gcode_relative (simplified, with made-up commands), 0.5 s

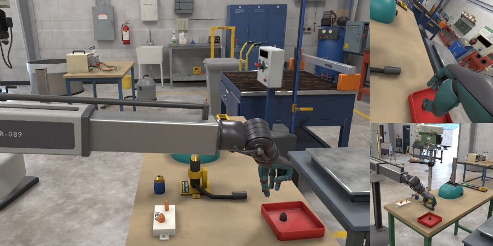R 813 320 90, 6 2 -100, 49 87 5, 30, tips 15 25 122, 24 70 123, 6 70 123, -8 31 74, -18 31 67. Camera 731 -547 553, -18 94 -30, 98 19 -1

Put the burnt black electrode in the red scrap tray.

G91 G1 X-98.1 Y50.8 Z48.9 A1.3 B-1.3 C-0.3 S29.8
M100 (ring) -0.2 0.3 3.3
M100 (little) -0.5 1.4 1.7
